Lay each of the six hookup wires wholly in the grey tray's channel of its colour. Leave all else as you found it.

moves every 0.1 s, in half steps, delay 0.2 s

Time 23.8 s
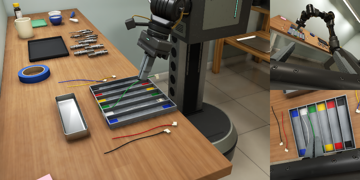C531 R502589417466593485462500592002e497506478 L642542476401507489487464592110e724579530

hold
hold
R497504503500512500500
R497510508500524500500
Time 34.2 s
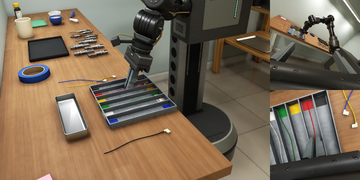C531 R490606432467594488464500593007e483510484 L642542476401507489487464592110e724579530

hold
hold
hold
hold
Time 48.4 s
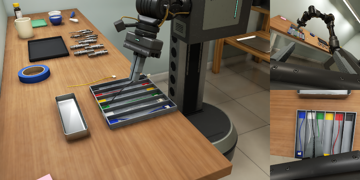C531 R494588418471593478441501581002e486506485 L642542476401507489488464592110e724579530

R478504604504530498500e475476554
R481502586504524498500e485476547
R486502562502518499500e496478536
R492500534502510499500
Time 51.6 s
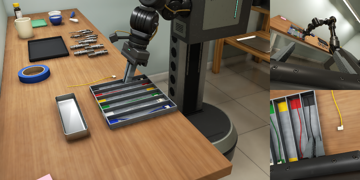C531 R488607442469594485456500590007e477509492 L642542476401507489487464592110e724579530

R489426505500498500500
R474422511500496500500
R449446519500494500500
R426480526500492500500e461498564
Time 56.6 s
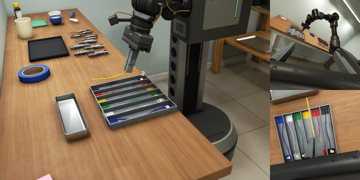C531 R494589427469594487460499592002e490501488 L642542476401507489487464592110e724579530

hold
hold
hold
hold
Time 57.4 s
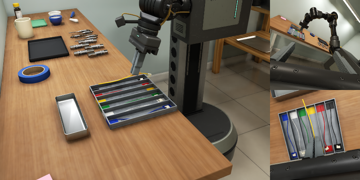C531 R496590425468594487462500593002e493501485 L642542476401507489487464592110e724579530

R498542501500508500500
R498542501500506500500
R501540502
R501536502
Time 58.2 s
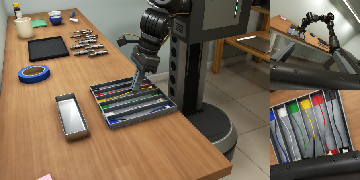C531 R496605425468594489467500594002e491509479 L642542476401507489487464592110e724579530

R500504500
hold
R500500500
hold
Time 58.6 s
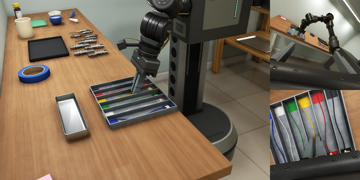C531 R496607425468594489467500594007e491510478 L642542476401507489487464592110e724579530

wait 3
R500470500
R503438501500500500540
R505410502500498500540
R506398504500496500540
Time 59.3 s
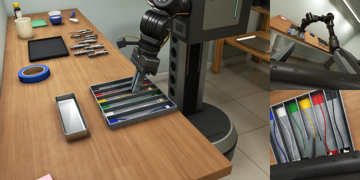C531 R496601425468594489467500594007e492507480 L642542475401507489487464592110e724579530

R510390504500494500540
R516392507500494500540
R516406507501494502540
R513428505501494502529
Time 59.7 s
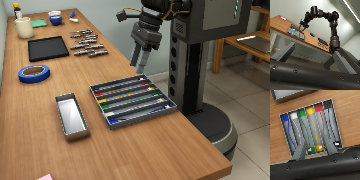C531 R498580426469594487464500593061e496496489 L642542476401507489488464592110e724579530

R507460501
hold
hold
hold
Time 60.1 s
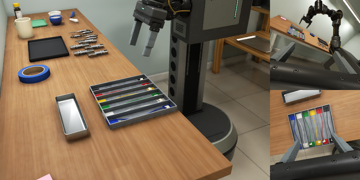C531 R500570426468594487461500592090e499492492 L642542476401507489488464592110e724579530

hold
hold
hold
hold
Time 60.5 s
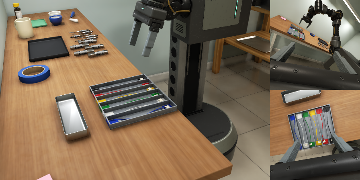C531 R500570426468594487461500592090e499492492 L642542476401507489487464592110e724579530

hold
hold
hold
hold
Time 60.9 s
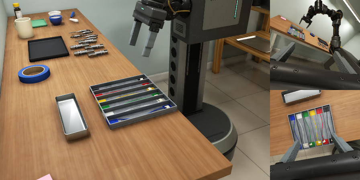C531 R500570426468594487461500592090e499492492 L642542476401507489487464592110e724579530

hold
hold
hold
hold
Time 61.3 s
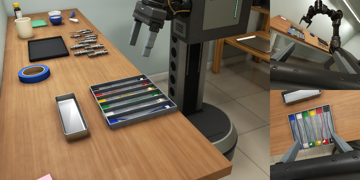C531 R500570426468594487461500592090e499492492 L642542476401507489487464592110e724579530

done
